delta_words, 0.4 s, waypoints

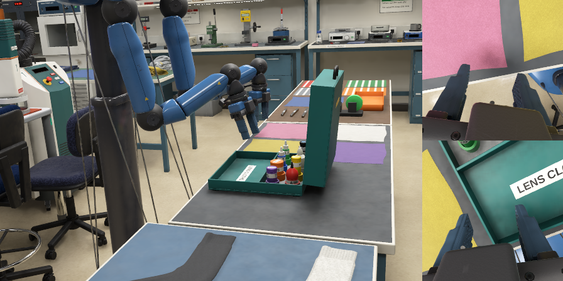R 113 463 1683, 27 96 -11, -58 7 -81, 56. L 186 502 2071, 0 100 1, -69 0 -73, 56. Base. Camera 586, -2 28 96, 100 6 0

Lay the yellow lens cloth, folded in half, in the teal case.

R right 25 down 21 away 31 tipaway 6 cw 27 tipleft 4 L right 26 down 11 near 41 cw 25 B500500500
